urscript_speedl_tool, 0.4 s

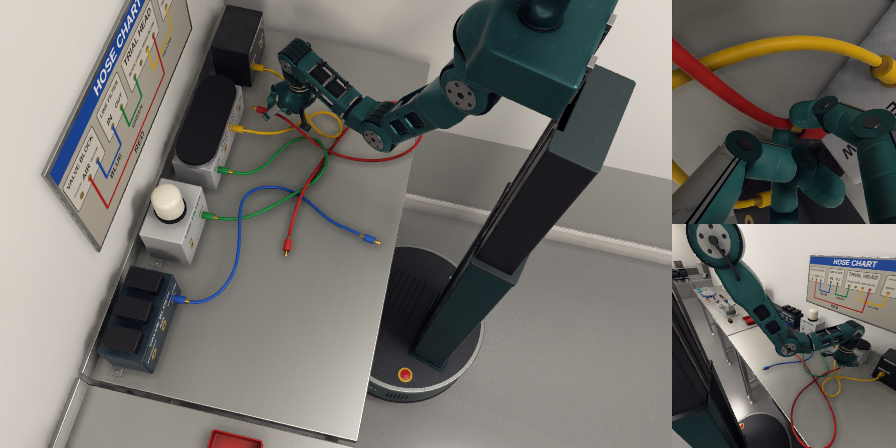R -89 1386 977, -52 85 9, -84 -53 14, 20, tips 0 29 104, 12 7 149, -10 6 148. Base. Camera 1440, 5 90 43, 100 -5 0

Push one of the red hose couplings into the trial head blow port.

speedl(in_tool([0.003, 0.047, 0.037, 0.10, 0.01, -0.03]), a=5)
rq_move(247)
set_thumb([0.000, 0.000, 0.000])
set_index([0.000, 0.000, 0.000])
set_middle([0.000, 0.000, 0.000])
set_base([0.000, 0.000, 0.000])
